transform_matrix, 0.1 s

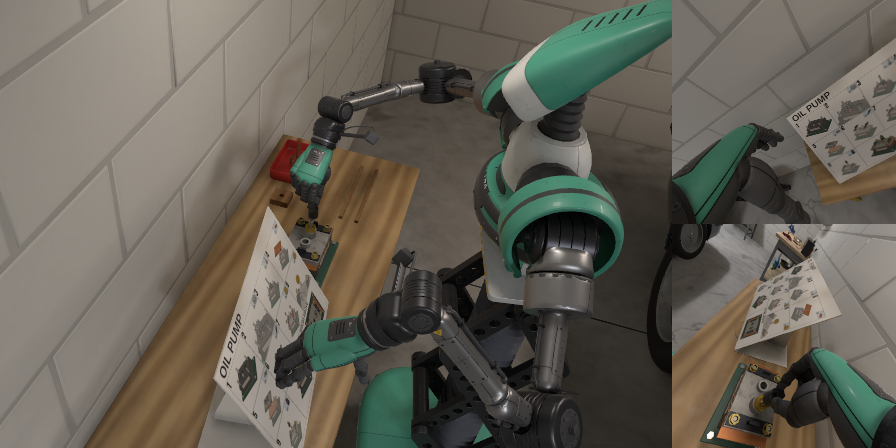R 443 -108 168, -1 2 -100, 35 94 2, 2, tips 16 34 124, 18 57 126, 7 45 63, -10 43 56, -22 42 50. L 373 466 342, 0 0 -100, -100 0 0, 96, tips 15 12 123, 21 -106 124, 4 -106 125, -13 -107 122, -28 -104 102. Base. Camera 390 1023 1132, 0 -74 -67, -99 -9 11
right matrix: -0.936 0.351 -0.009 0.443 0.351 0.936 0.023 -0.108 0.016 0.018 -1.000 0.168; gripper: 0.002; thumb: 0.016 0.034 0.124; index: 0.018 0.057 0.126; middle: 0.007 0.045 0.063; ring: -0.010 0.043 0.056; little: -0.022 0.042 0.050
left matrix: -0.001 -1.000 0.001 0.373 -1.000 0.001 0.001 0.466 -0.001 -0.001 -1.000 0.342; gripper: 0.096; thumb: 0.015 0.012 0.123; index: 0.021 -0.106 0.124; middle: 0.004 -0.106 0.125; ring: -0.013 -0.107 0.122; little: -0.028 -0.104 0.102
base: 0.000 0.000 0.000

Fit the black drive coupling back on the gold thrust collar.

right matrix: -0.936 0.353 -0.005 0.445 0.353 0.935 0.022 -0.108 0.012 0.019 -1.000 0.161; gripper: 0.000; thumb: 0.018 0.051 0.118; index: 0.019 0.041 0.119; little: -0.022 0.042 0.051
